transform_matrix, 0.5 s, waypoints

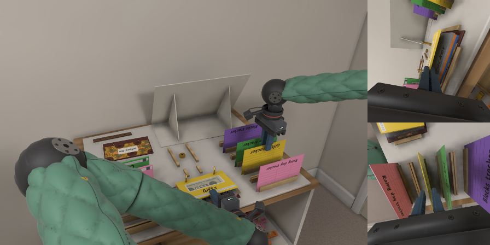R 791 -245 120, 0 0 -100, 100 0 0, 16. L 705 5 51, 99 0 -17, -17 0 -99, 3. Base. Camera 151 321 702, 80 -31 -52, -37 -93 -1
right matrix: -0.004 1.000 -0.001 0.791 1.000 0.004 0.001 -0.245 0.001 -0.001 -1.000 0.120; gripper: 0.016
left matrix: -0.002 -0.171 0.985 0.705 -1.000 0.002 -0.002 0.005 -0.002 -0.985 -0.171 0.051; gripper: 0.003
base: 0.000 0.000 0.000

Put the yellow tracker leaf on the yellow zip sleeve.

right matrix: -0.004 1.000 -0.001 0.791 1.000 0.004 0.002 -0.245 0.002 -0.001 -1.000 0.120; gripper: 0.000
left matrix: -0.002 -0.170 0.985 0.705 -1.000 0.002 -0.001 0.005 -0.002 -0.985 -0.170 0.052; gripper: 0.016
base: 0.000 -0.001 0.000
